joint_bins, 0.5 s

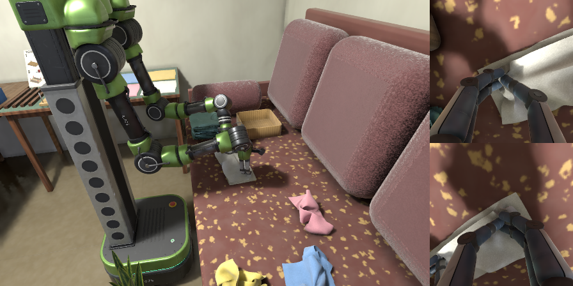R joints 4 5 100 39 -85 111, 545 -183 724, 10 1 -99, -39 -92 -5, 0, tips 0 -4 144, 12 4 146, -12 2 145. L joints -21 9 97 35 -91 92, 518 1 724, 24 0 -97, -32 -94 -8, 0, tips 0 7 145, 12 -3 147, -12 -5 146. Torso joints 519. Base. Camera 322 -1043 1454, 9 83 -55, 99 -14 -5

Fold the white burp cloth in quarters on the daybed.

128 128 128 128 128 128 78 128 87 141 128 162 137 128 163 137 129 128 127 129 127 127 85 128 169 141 128 91 136 128 94 137 128 128 128 128
